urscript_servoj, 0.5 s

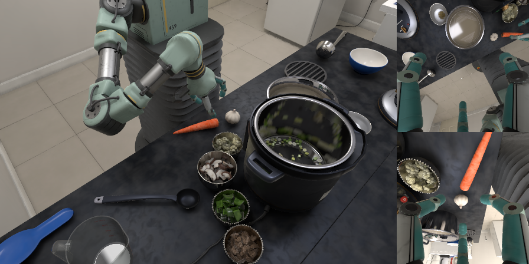R joints 61 40 -47 129 -139 125 72, 402 -126 128, 8 34 -94, -81 57 14, 75, tips 0 -46 147, 40 23 146, -40 23 146. L joints 141 23 -117 62 -101 140 -108, 496 200 468, 0 0 -100, 0 -100 0, 142, tips 0 82 147, 71 -41 147, -71 -41 147. Torso joints 291. Camera 858 -571 708, -50 43 -75, 66 75 -2
servoj([1.0576, 0.7028, -0.8220, 2.2566, -2.4300, 2.1861, 1.2523]) # right
rq_move(120) # right
set_thumb([0.000, -0.046, 0.147]) # right
set_index([0.040, 0.023, 0.146]) # right
set_middle([-0.040, 0.023, 0.146]) # right
servoj([2.4627, 0.3931, -2.0349, 1.0859, -1.7656, 2.4384, -1.8873]) # left
rq_move(0) # left
set_thumb([0.000, 0.082, 0.147]) # left
set_index([0.071, -0.041, 0.147]) # left
set_middle([-0.071, -0.041, 0.147]) # left
set_torso([0.291])

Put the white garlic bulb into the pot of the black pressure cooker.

servoj([1.3907, 0.3356, -1.3155, 1.9437, -2.4984, 2.2801, 1.2709]) # right
rq_move(119) # right
servoj([2.4646, 0.3935, -2.0342, 1.0871, -1.7649, 2.4393, -1.8865]) # left
